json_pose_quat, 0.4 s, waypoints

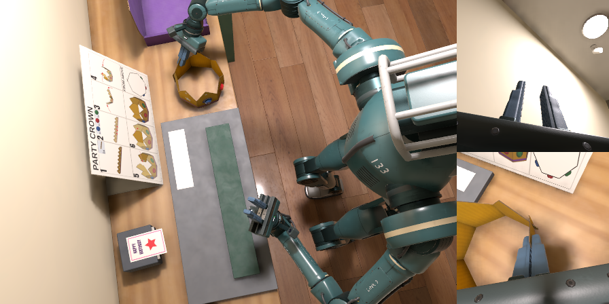R 549 -516 80, 45 35 -82, 61 -79 0, 0. L 431 67 279, 38 -20 91, -51 -86 2, 24. Base. Camera 474 257 1379, -1 -30 -95, -98 20 -5
{"right": {"position": [0.549, -0.516, 0.080], "rotation": [0.096, -0.904, -0.306, -0.284], "gripper": 0.000}, "left": {"position": [0.431, 0.067, 0.279], "rotation": [0.262, 0.213, -0.047, 0.940], "gripper": 0.024}, "base": [0.000, 0.000, 0.000]}

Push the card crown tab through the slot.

{"right": {"rotation": [0.095, -0.904, -0.306, -0.284], "gripper": 0.026}, "left": {"position": [0.430, 0.067, 0.279], "rotation": [0.262, 0.211, -0.045, 0.941]}, "base": [0.001, 0.000, -0.001]}
